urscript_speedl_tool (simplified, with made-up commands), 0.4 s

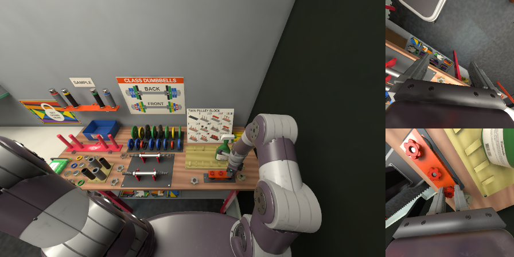R 217 708 356, -1 100 0, 44 0 90, 24. L -402 632 142, 1 100 0, -91 0 -42, 94. Base. Camera 1535, 0 70 71, 100 0 0

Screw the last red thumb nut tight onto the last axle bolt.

right: speedl(in_tool([0.001, 0.000, 0.001, -0.01, 0.00, 1.90]), a=5)
right: rq_move(255)
left: speedl(in_tool([0.000, 0.000, 0.000, 0.00, 0.00, 0.00]), a=5)
left: rq_move(0)
set_base([0.000, 0.000, 0.000])
